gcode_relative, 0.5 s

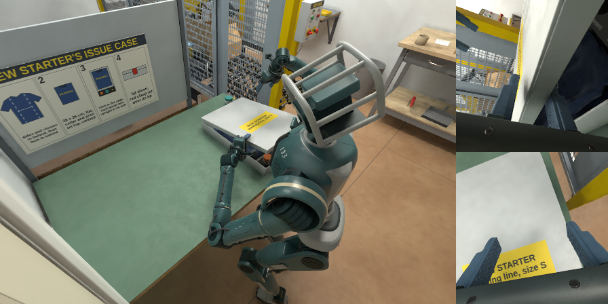R 328 -489 270, 33 -21 -92, -52 -85 0, 85. L 315 -208 137, -9 -98 -19, -11 20 -97, 33. Base. Camera 91 638 907, 26 -66 -70, -93 -38 2

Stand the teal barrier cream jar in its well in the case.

T2 G91 G1 X-14.9 Y-8.0 Z0.3 A0.0 B0.0 C-1.5 S32.7
M100 (base) 10.1 -0.7 1.6
